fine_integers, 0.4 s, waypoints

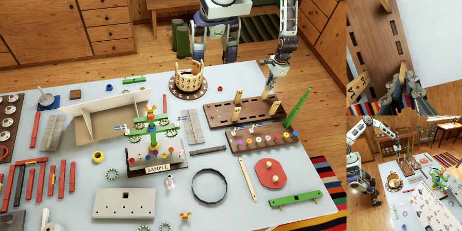R 609 97 101, 0 0 -100, -100 1 0, 9. Base. Camera 1403 -585 1108, -57 12 -81, 20 98 0
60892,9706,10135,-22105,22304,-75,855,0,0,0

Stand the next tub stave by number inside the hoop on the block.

60069,9718,13681,-22094,22301,-86,0,-10,-1,1
